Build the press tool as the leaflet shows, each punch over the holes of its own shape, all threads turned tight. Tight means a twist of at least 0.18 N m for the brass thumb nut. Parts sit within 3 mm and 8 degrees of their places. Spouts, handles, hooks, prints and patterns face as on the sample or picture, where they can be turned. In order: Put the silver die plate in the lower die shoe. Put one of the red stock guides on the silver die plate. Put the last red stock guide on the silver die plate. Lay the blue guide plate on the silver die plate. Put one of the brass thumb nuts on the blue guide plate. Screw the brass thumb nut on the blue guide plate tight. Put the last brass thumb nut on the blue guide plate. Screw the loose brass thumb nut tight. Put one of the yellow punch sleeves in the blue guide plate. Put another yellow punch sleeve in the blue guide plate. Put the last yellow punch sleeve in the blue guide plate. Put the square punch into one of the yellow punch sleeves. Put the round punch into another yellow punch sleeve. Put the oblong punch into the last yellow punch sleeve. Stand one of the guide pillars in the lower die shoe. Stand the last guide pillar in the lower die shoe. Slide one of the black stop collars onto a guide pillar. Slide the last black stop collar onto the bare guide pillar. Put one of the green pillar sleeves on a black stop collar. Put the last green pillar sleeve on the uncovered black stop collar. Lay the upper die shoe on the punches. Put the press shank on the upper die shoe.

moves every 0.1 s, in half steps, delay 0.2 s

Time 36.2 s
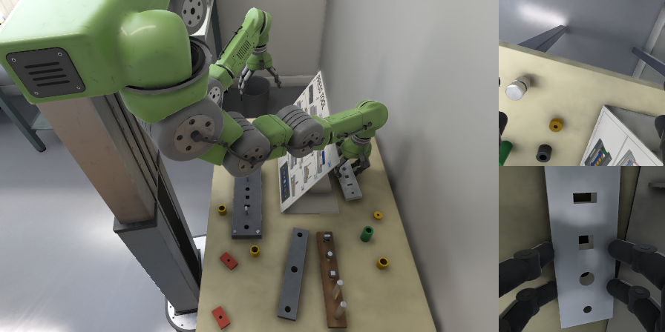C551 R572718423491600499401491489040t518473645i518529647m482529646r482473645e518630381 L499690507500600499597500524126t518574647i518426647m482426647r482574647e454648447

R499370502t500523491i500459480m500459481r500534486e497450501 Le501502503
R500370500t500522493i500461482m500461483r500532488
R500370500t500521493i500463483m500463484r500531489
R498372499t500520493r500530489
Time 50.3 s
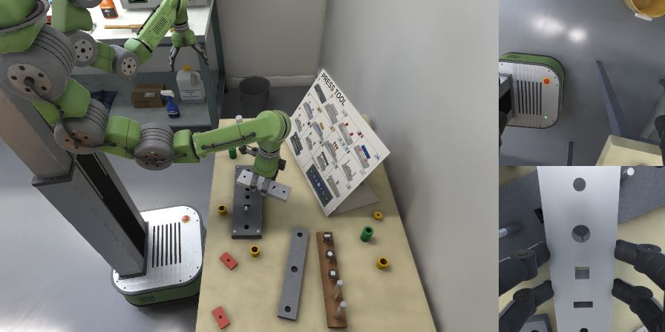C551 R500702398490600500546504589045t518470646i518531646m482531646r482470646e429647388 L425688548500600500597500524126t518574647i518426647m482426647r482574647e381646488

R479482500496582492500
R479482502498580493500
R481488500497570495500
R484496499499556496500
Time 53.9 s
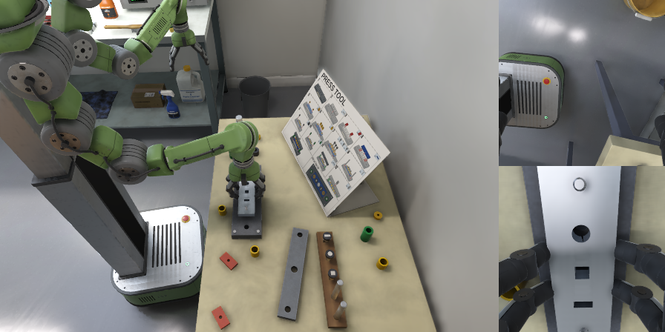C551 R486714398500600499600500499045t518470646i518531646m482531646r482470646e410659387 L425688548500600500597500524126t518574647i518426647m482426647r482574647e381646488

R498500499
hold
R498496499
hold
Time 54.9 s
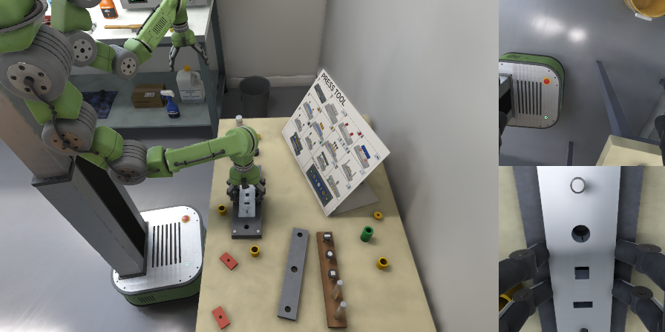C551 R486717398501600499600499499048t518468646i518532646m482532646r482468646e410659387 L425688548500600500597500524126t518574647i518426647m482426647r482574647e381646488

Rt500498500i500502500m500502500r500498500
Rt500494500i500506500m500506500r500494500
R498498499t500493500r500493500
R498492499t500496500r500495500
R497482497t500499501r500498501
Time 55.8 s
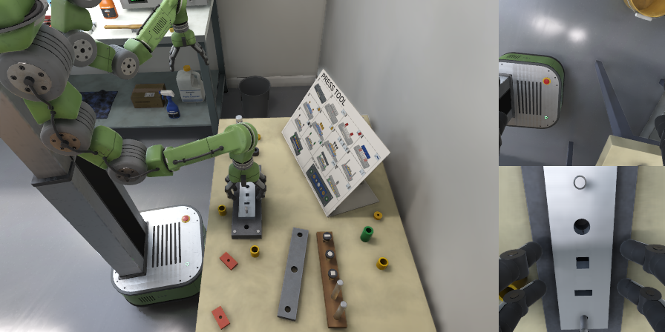C551 R486712398501600500600499499062t518461647i518539646m482539646r482460647e409659387 L425688548500600500597500524126t518574647i518426647m482426647r482574647e381646488

R478462417500466500500
R472474397500456500500
R469480387499452502500
R468484383499450502500
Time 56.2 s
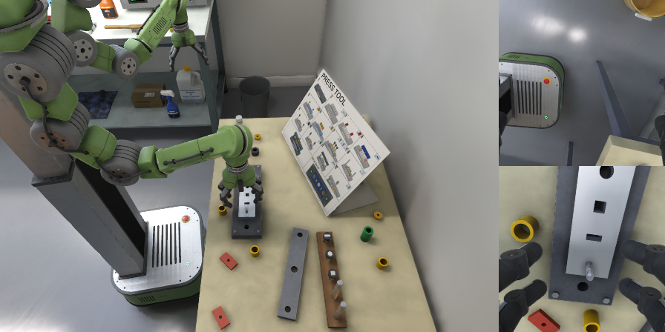C551 R482703384501600500598499520062t518461647i518539646m482540647r482460647e407657384 L425688548500600500597500524126t518574647i518426647m482426647r482574647e381646488

R468488383497450501500
R470494390497452501500
R472514409497460501500e497484489 Le500502500
R478538430497470501500
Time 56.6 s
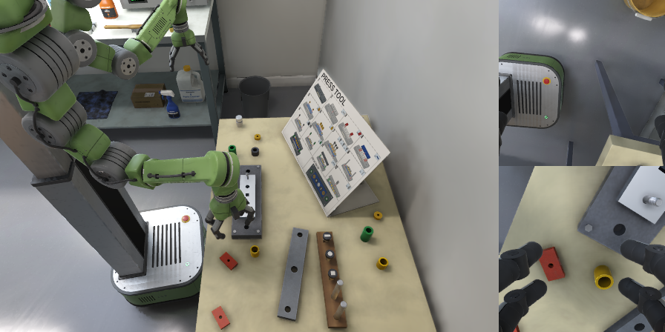C551 R475700356501600501581499558062t518461647i518539646m482540647r482460647e403654380 L425688548500600500597500524126t518574647i518426647m482426647r482574647e381646488

R487560456500482500500
R493570477500492500500
R496556492498496499500
R498538499
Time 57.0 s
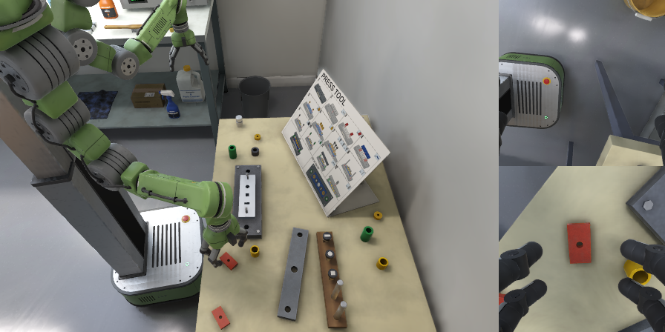C551 R472710346500600501572499570062t518461647i518539646m482540647r482460647e403654379 L425688548500600500597500524126t518574647i518426647m482426647r482574647e381646488

R497518501
R498504499
hold
hold
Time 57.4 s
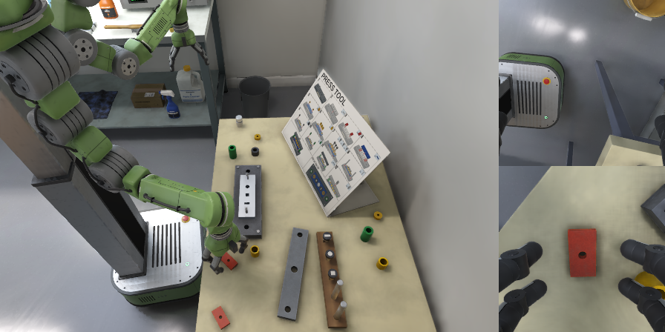C551 R472717345500600500571500571062t518461647i518539646m482540647r482460647e403656379 L425688548500600500597500524126t518574647i518426647m482426647r482574647e381646488

R498502499t500503500i500497501m500497500r500503500
R498506499t500505500i500495501m500495500r500505500
R500510500t500505500
R500514500t500505500i500495500m500495500r500505500
R498518499t500502499i500498499m500498499r500502499
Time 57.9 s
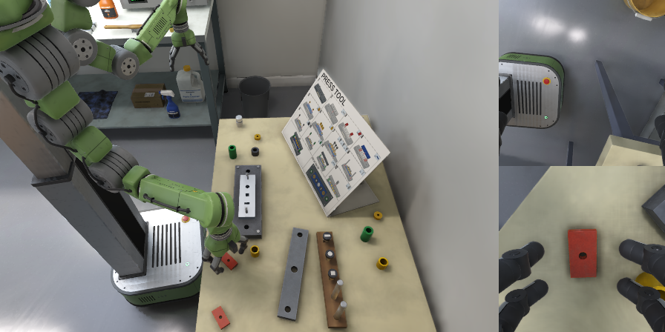C551 R472718345500600500571500571056t518464647i518536647m482537647r482463647e403656379 L425688548500600500597500524126t518574647i518426647m482426647r482574647e381646488

R498520499t500509498i500488497m500488497r500512497
R497520501t500501500i500498500m500498500r500502500
R498516499t500505499i500493499m500493499r500507499
R498512499t500497501i500504501m500503501r500497501
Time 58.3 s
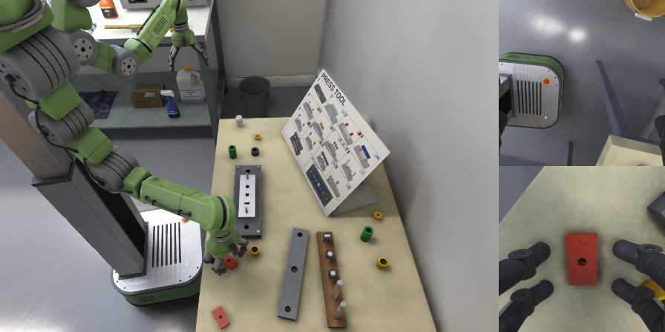C551 R472722345500600500571500571042t518471646i518529645m482530645r482471645e403657379 L425688548500600500597500524126t518574647i518426647m482426647r482574647e381646488

R498506499
R498502499
Rr500497501
hold
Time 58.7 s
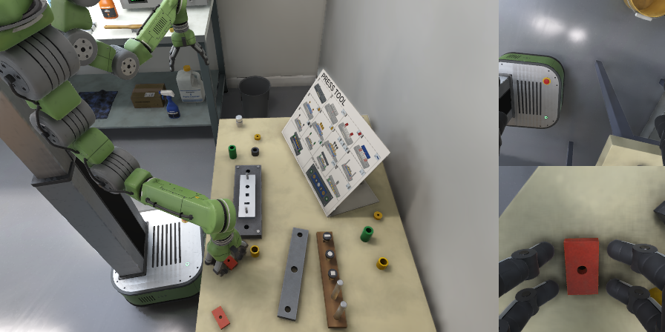C551 R472724345500600500571500571045t518469647i518530646m482530646r482470646e403657379 L425688548500600500597500524126t518574647i518426647m482426647r482574647e381646488

hold
R498502499t500506500i500495500m500495500r500505500
Rt500511500i500489500m500489500r500510500
Rt500512500i500489500m500489500r500511500
Rt500512500i500489500m500489500r500511500
R500504500t500512500i500489500m500489500r500511500
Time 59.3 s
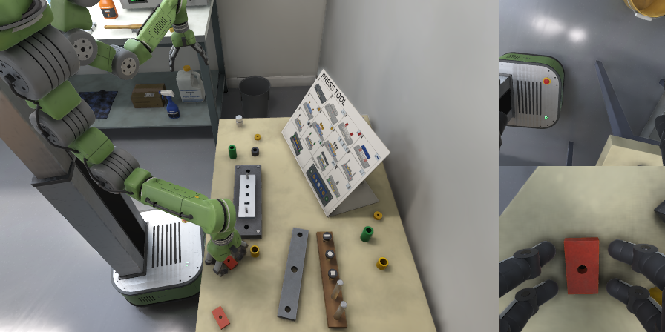C551 R472724345500600500571500571037t518474647i518527646m482527646r482473646e403657379 L425688548500600500597500524126t518574647i518426647m482426647r482574647e381646488

Rt500503499i500497499m500497499r500503499
Rt500507496i500489495m500490495r500510495
R499504502t500512494i500482492m500482492r500518492
R498496499t500514494i500481492m500481492r500519492
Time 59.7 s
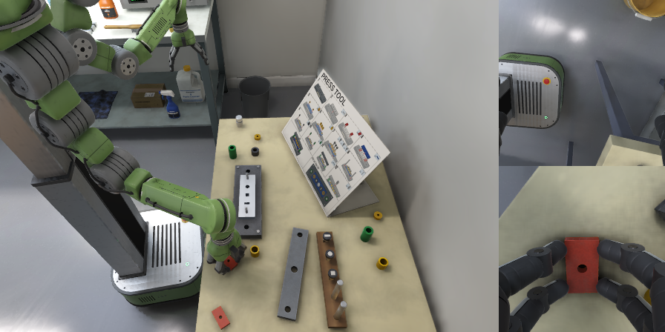C551 R472724345500600500571500571024t518481648i518521648m482520648r482480648e403657379 L425688548500600500597500524126t518574647i518426647m482426647r482574647e381646488

R498486499t500513495i500483493m500483493r500518493
R498466499
R499448502
R500436513500496500500
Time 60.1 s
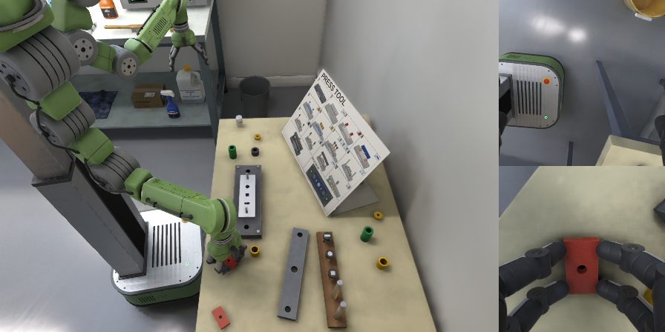C551 R472722345500600500571500570022t518481646i518519646m482519646r482481646e403657379 L425688548500600500597500524126t518574647i518426647m482426647r482574647e381646488

R502430526500492500500
R508438549500484500500
R514452574500476500500
R520468597499470502500
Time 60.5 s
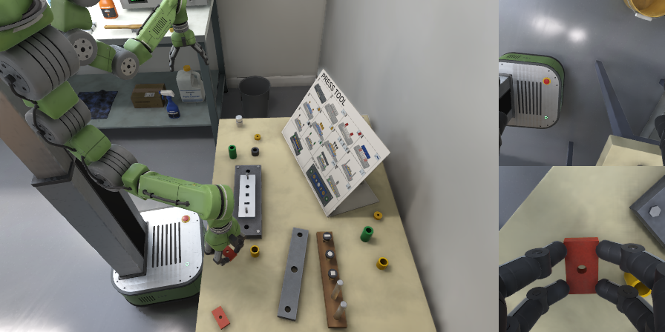C551 R473710348501600500569500573022t518481646i518519646m482519646r482481646e402655379 L425688548500600500597500524126t518574647i518426647m482426647r482574647e381646488

R520482609501466503500
R522486614502464501500
R522486616503462499500
R522486614503462499500
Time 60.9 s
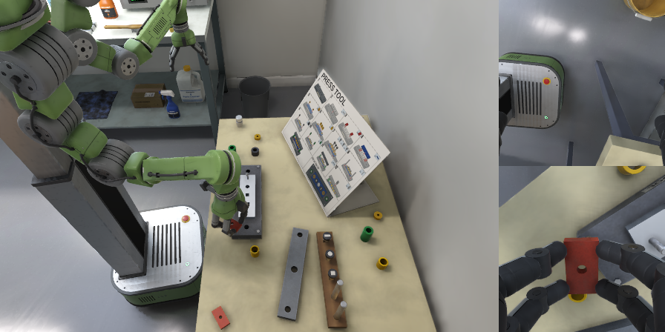C551 R477703368500600499552501585022t518481646i518519646m482519646r482481646e402653382 L425688548500600500597500524126t518574647i518426647m482426647r482574647e381646488

R520488614502462501500
R520490614502464501500
R522494608503466499500
R518502590503470499500
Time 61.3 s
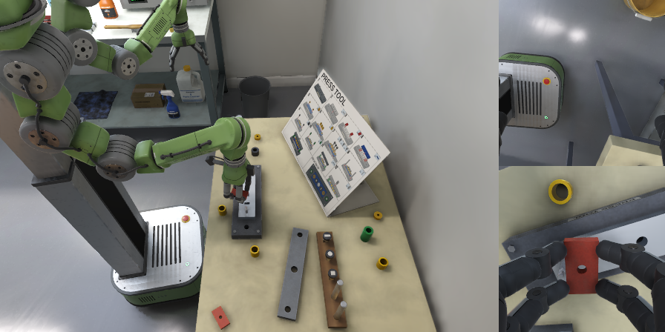C551 R482700393500600499526501597022t518481646i518519646m482519646r482481646e406652385 L425688548500600500597500524126t518574647i518426647m482426647r482574647e381646488

R512510567503478499500
R506514540503486499500
R503514518
R500508506
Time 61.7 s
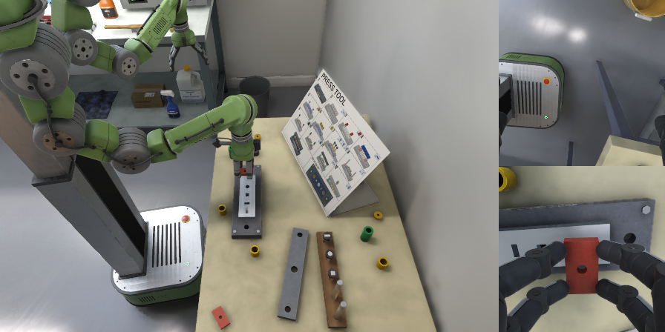C551 R486701413500600499504501600022t518481646i518519646m482519646r482481646e413651390 L425688548500600500597500524126t518574647i518426647m482426647r482574647e381646488

hold
hold
hold
hold
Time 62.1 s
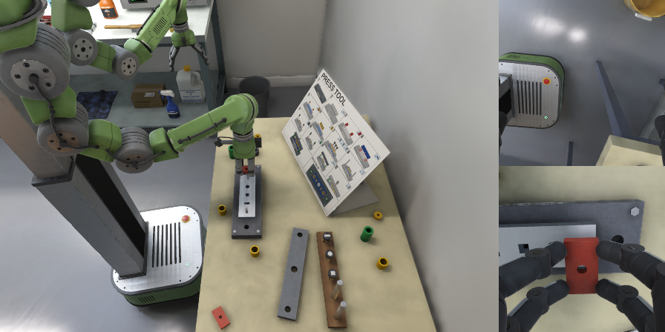C551 R486703415500600500502500600022t518481646i518519646m482519646r482481646e413652391 L425688548500600500597500524126t518574647i518426647m482426647r482574647e381646488

R499498497
hold
R499498497
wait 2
R498504499500498500500
R498508499
R498512499
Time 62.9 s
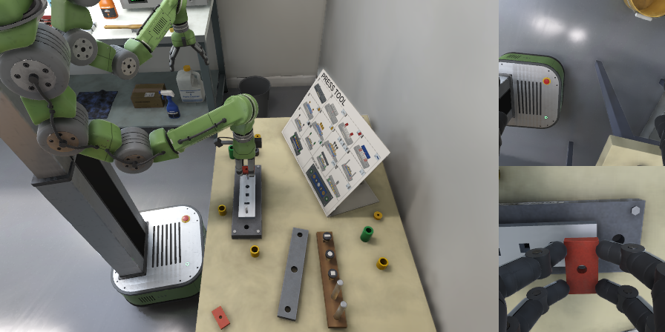C551 R486703415501600500502500600022t518481646i518519646m482519646r482481646e413652391 L425688548500600500597500524126t518574647i518426647m482426647r482574647e381646488

R498514499
R496514499
R498510499
R498508499
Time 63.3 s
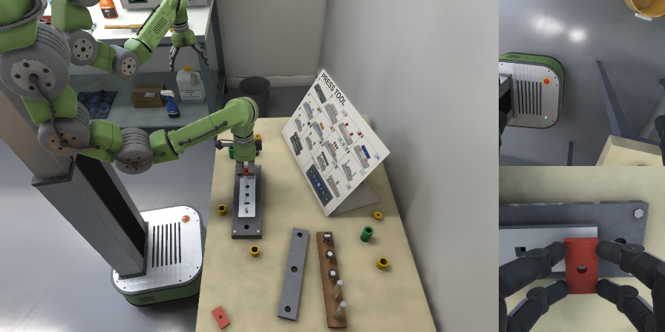C551 R486706415500600500501500600022t518481646i518519646m482519646r482481646e413652391 L425688548500600500597500524126t518574647i518426647m482426647r482574647e381646488

hold
R499500497
hold
hold
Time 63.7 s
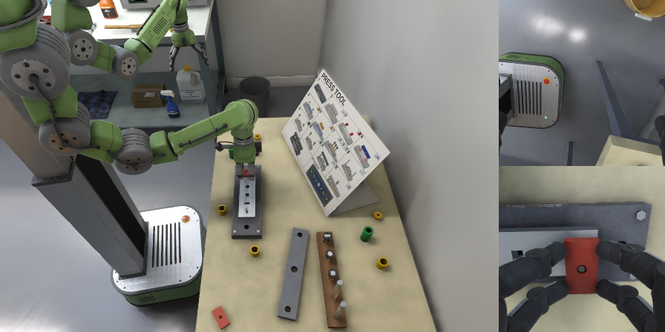C551 R486708415500600500501500600022t518481646i518519646m482519646r482481646e413653391 L425688548500600500597500524126t518574647i518426647m482426647r482574647e381646488

hold
R498508499
R498516499
R498522499
R498524499
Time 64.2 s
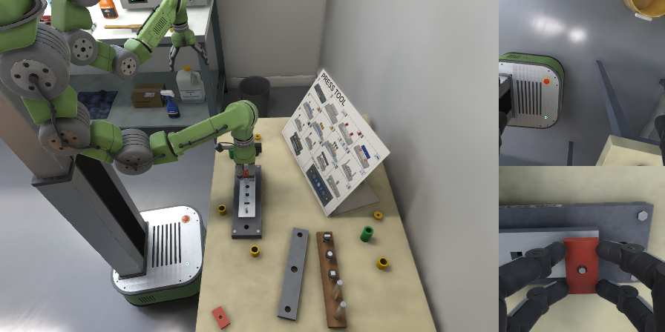C551 R486710415500600500501500600022t518481646i518519646m482519646r482481646e413654391 L425688548500600500597500524126t518574647i518426647m482426647r482574647e381646488

R499518497
R499510497
hold
hold
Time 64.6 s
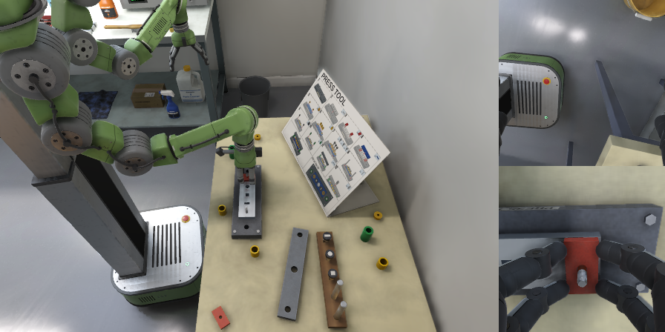C551 R486714415500600500501500600022t518481646i518519646m482519646r482481646e413654391 L425688548500600500597500524126t518574647i518426647m482426647r482574647e381646488

hold
R498498499t500506498i500491497m500491497r500509497
Rt500499500i500499500m500499500r500501500
Ri500501500m500501500r500499500
Rt500499500i500501500m500501500r500499500
Rt500499500i500502500m500502500r500498500
Rt500497500i500502500m500502500r500498500
Rt500494500i500506500m500506500r500495500
R498496499i500505500m500505500r500495500
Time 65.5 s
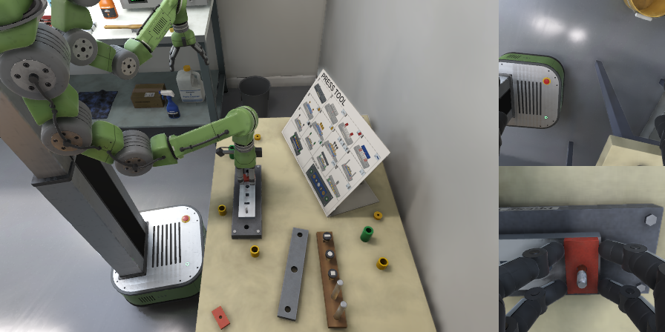C551 R486714415500600500501500600027t518479647i518522646m482521646r482479646e413654391 L425688548500600500597500524126t518574647i518426647m482426647r482574647e381646488

R498490499
R499484497
R497470495
R495458488500502500500
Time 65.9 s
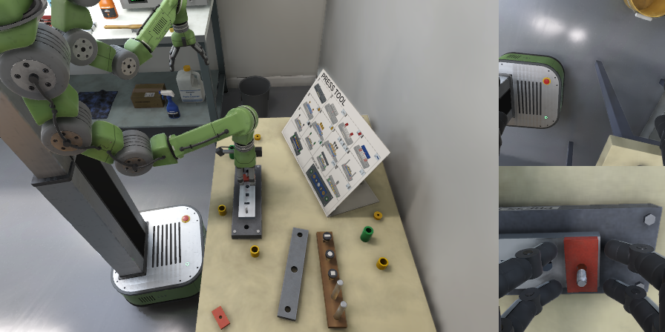C551 R486713415501600500501500600038t518473647i518527646m482527646r482473646e413654391 L425688548500600500597500524126t518574647i518426647m482426647r482574647e381646488

R493454470500508500500
R491458449500514500500
R488472420500520500500
R484488400499526502500
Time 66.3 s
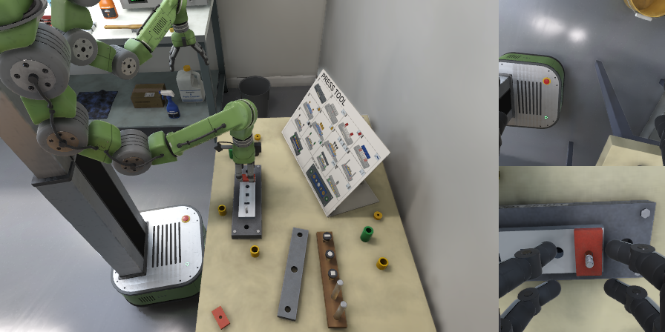C551 R485704411501600500505500600038t518473647i518527646m482527646r482473646e411653389 L425688548500600500597500524126t518574647i518426647m482426647r482574647e381646488

R481498389499528502500
R481502383500530500500
R480504380500532500500
R480504380497532501500
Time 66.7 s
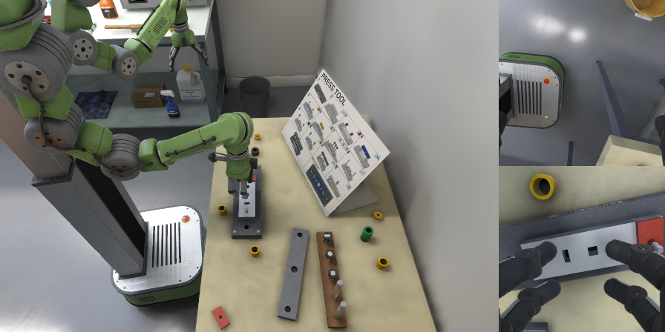C551 R483701392501600501521499598038t518473647i518527646m482527646r482473646e407653385 L425688548500600500597500524126t518574647i518426647m482426647r482574647e381646488

R480504380497530501500
R480502380497530501500
R480502378497532501500
R480504380497532501500
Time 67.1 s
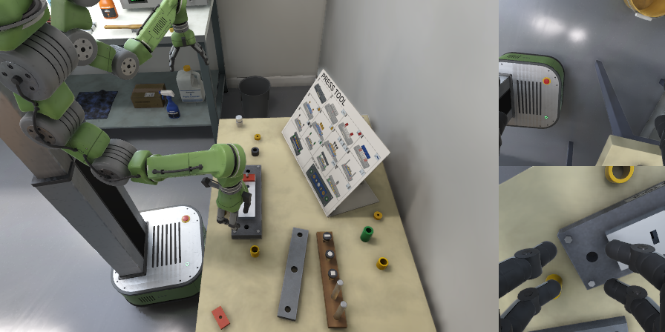C551 R478702363500600501546499589038t518473647i518527646m482527646r482473646e404653380 L425688548500600500597500524126t518574647i518426647m482426647r482574647e381646488

R480504380498532499500
R480504380498532499500
R480502380497530501500
R481504383497530501500
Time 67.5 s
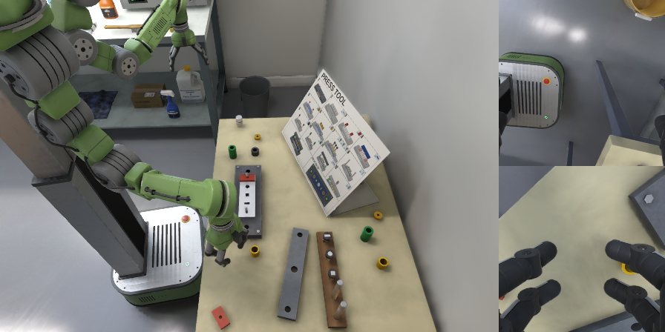C551 R474703341500600501564499577038t518473647i518527646m482527646r482473646e407653376 L425688548500600500597500524126t518574647i518426647m482426647r482574647e381646488

R482516393498528499500
R484530411498524499500
R489542436498516499500
R492546460498510499500
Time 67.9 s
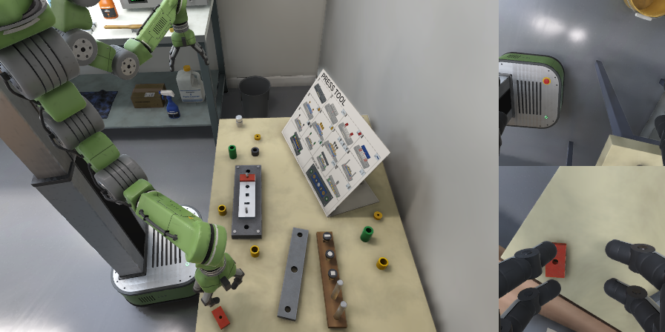C551 R470706313500600501580499559038t518473647i518527646m482527646r482473646e414651363 L425688548500600500597500524126t518574647i518426647m482426647r482574647e381646488

R495542482
R497532495
R497516501
R499504502
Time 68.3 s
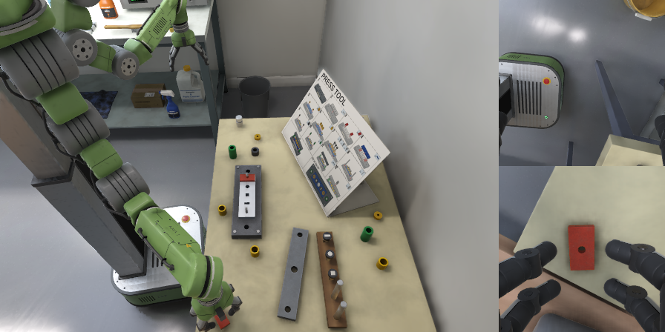C551 R469714306500600501584499554038t518473647i518527646m482527646r482473646e415652360 L425687547500600500597500524126t518574647i518426647m482426647r482574647e381646488

hold
hold
R498498499
hold
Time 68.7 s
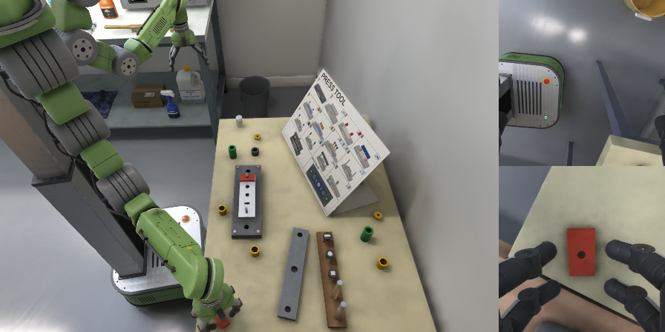C551 R469717306500600500584500554038t518473647i518527646m482527646r482473646e415652361 L425688548500600500597500524126t518574647i518426647m482426647r482574647e381646488

R498502499
R498508499
R498518499
R497528501
R497530501
R498522499
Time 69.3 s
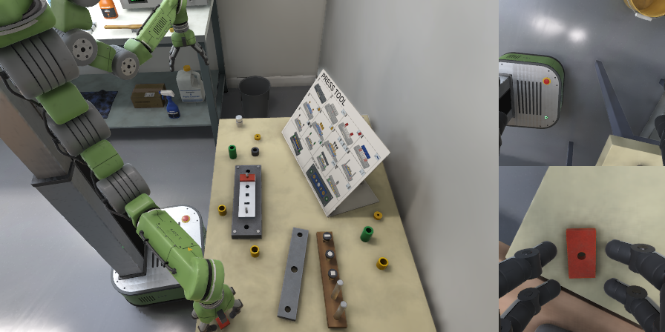C551 R469719306500600500584500554038t518473647i518527646m482527646r482473646e415653360 L425688548500600500597500524126t518574647i518426647m482426647r482574647e381646488

R498512499
R497504501
hold
hold
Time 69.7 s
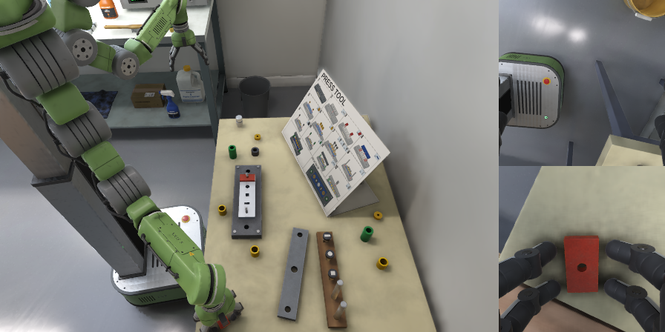C551 R469724305500600500584500554038t518473647i518527646m482527646r482473646e415653360 L425688548500600500597500524126t518574647i518426647m482426647r482574647e381646488

hold
hold
R497500503r500499501
hold
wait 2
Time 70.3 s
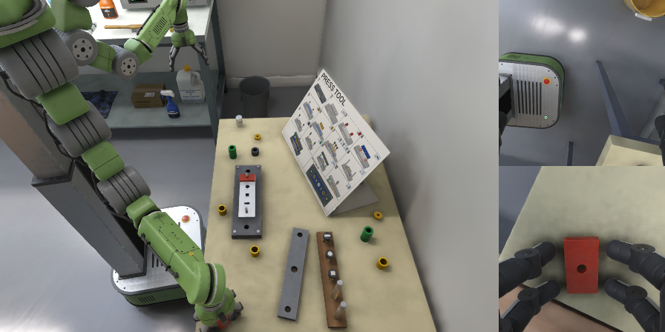C551 R469724306500600500584500554038t518473647i518527646m482527646r482473646e415653360 L425688548500600500597500524126t518574647i518426647m482426647r482574647e381646488

R497502501t500506500i500495500m500495500r500505500
R498504499t500511500i500490500m500490500r500511500
Rt500512500i500489500m500489500r500512500
Rt500511500i500489500m500489500r500512500
Rt500503499i500496499m500498499r500502499
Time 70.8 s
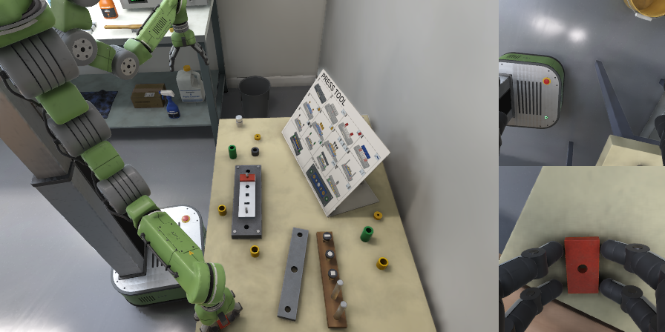C551 R469724306500600500584500554026t518480647i518522646m482521646r482477647e415653361 L425688548500600500597500524126t518574647i518426647m482426647r482574647e381646488

R499504502t500508496i500489495m500490496r500509496
R499498502t500513493i500481491m500483492r500517492
R497488501t500515493i500480491m500481492r500519492
R498466499t500514494i500481492r500518493
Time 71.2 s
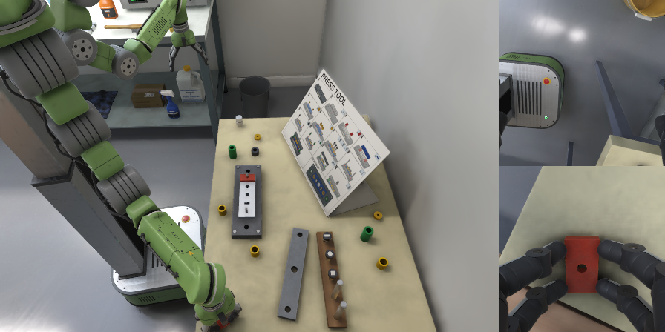C551 R469724306500600500584500554023t518481647i518520646m482519646r482480647e415653360 L425688548500600500597500524126t518574647i518426647m482426647r482574647e381646488

R499446504
R500434515500496500500
R504430528499490502500
R511442552499482502500
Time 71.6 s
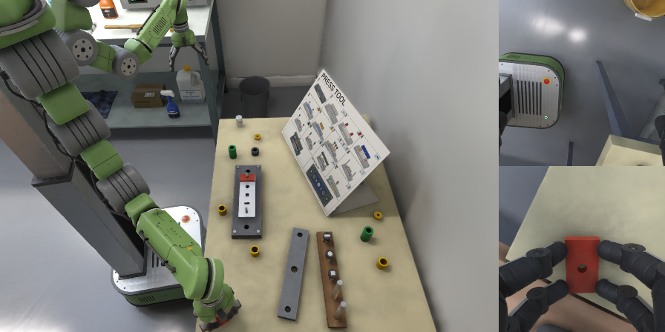C551 R469716306500600500584500554022t518482646i518520646m482519646r482481646e414653361 L425687547500600500597500524126t518574647i518426647m482426647r482574647e381646488

R517460577500472500500
R521476597502464501500
R523488610502458501500
R524494617502456501500
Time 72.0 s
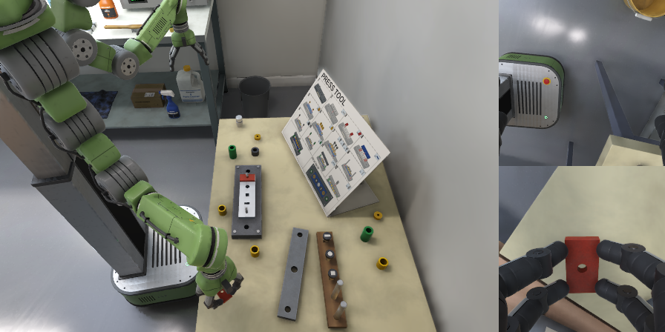C551 R472705319500600499574500568022t518482646i518520646m482519646r482481646e413652367 L425688548500600500597500524126t518574647i518426647m482426647r482574647e381646488

R523496619502456501500
R525496617502456501500
R525496617501456498500
R525496617503456499500
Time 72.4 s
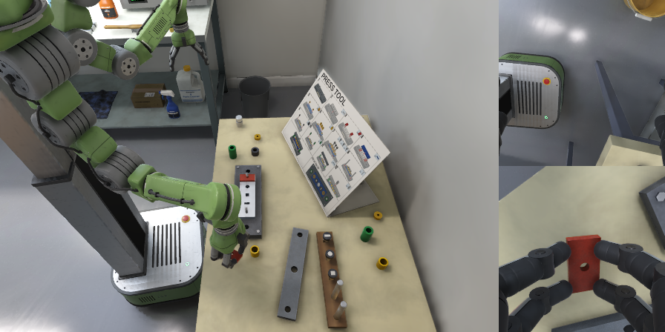C551 R478704348499600499544501590017t518484645i518518646m482517646r482484645e408653377 L425688548500600500597500524126t518574647i518426647m482426647r482574647e381646488

R524496615502456501500
R522498603502462501500
R519498586503468499500
R512498561503476499500
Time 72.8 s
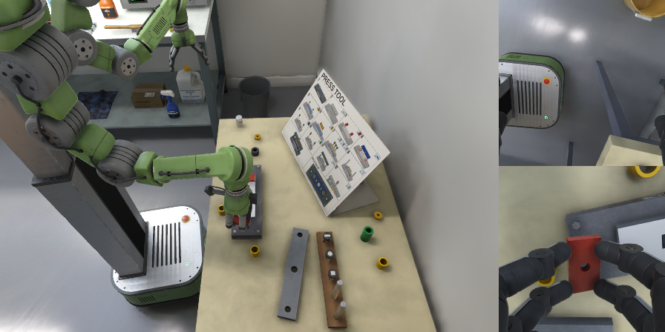C551 R483703370499600499517501599017t518485645i518518646m482517646r482484645e408653381 L425688548500600500597500524126t518574647i518426647m482426647r482574647e381646488

R507498538503484499500
R503498518
hold
hold
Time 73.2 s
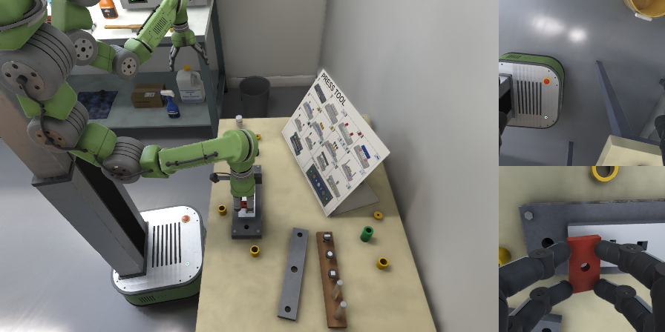C551 R486703382500600500501500600017t518485645i518518646m482517646r482484645e409653384 L425688548500600500597500524126t518574647i518426647m482426647r482574647e381646488

Rt500510497i500482493m500482492r500513495
hold
hold
R499498497
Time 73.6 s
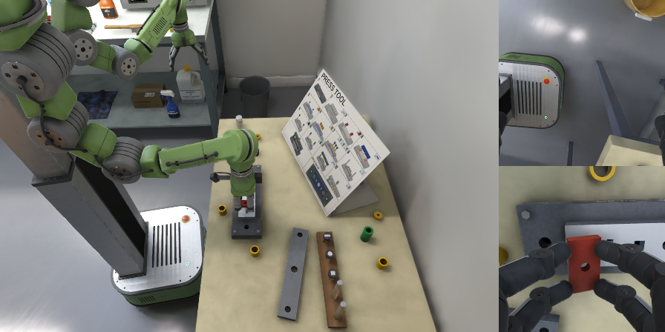C551 R486703382500600500501500600017t518485645i518518646m482517646r482484645e410653384 L425688548500600500597500524126t518574647i518426647m482426647r482574647e381646488

R499496497
hold
hold
hold
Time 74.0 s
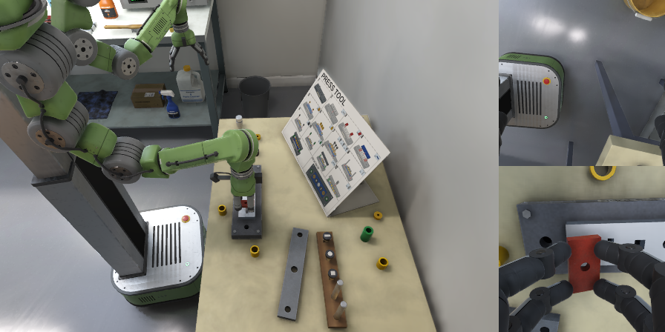C551 R486703382500600500501500600017t518485645i518518646m482517646r482484645e410653384 L425688548500600500597500524126t518574647i518426647m482426647r482574647e381646488

R499500497504500499500
R497500495509502499500
R496502492516502497500
R496506492518502495500
R498508493513502498500
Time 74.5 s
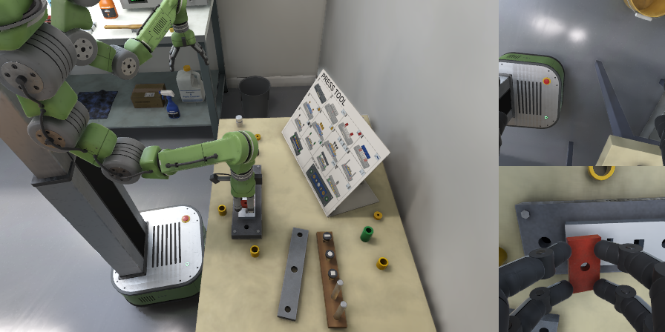C551 R486703382501600503502497600017t518485645i518518646m482517646r482484645e409653383 L425688548500600500597500524126t518574647i518426647m482426647r482574647e381646488

R497510497509502499500
R498512499
R498512499
R498508499
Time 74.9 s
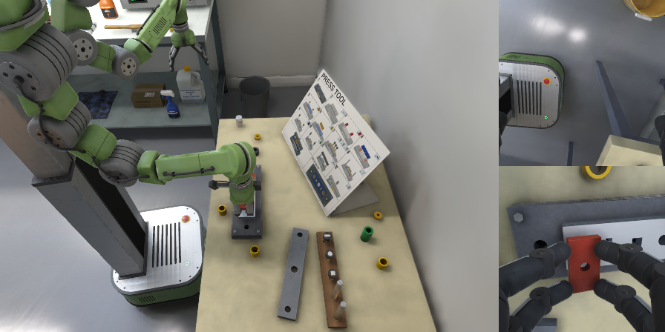C551 R486705381503599514503486599017t518485645i518518646m482517646r482484645e408654382 L425688548500600500597500524126t518574647i518426647m482426647r482574647e381646488

R498504499
R499502497
Ri500481492r500512496
hold
